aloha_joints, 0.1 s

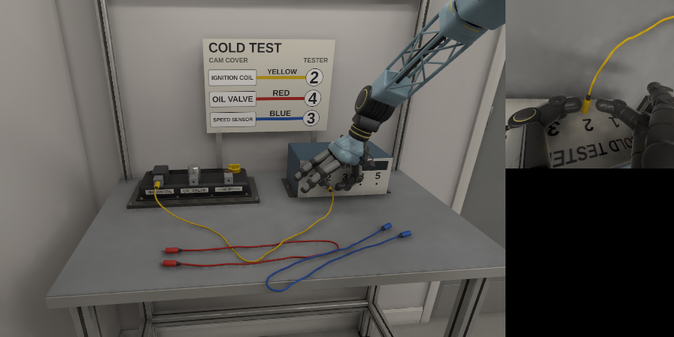R joints 43 54 21 85 3 38 -106, 794 -312 54, 23 23 -95, 25 93 28, 21, tips 0 -25 158, 30 105 171, 0 20 160, -30 106 171. Torso joints 567. Camera 162 384 498, 77 -50 -39, -54 -84 1
[0.742, 0.938, 0.363, 1.480, 0.046, 0.667, -1.851, 0.14, 0.000, -0.025, 0.158, 0.030, 0.105, 0.171, 0.000, 0.020, 0.160, -0.030, 0.106, 0.171, 0.567]

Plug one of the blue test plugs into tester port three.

[0.738, 0.886, 0.348, 1.542, 0.056, 0.642, -1.808, 0.15, 0.000, -0.025, 0.158, 0.030, 0.121, 0.160, 0.000, 0.021, 0.160, -0.030, 0.122, 0.159, 0.567]
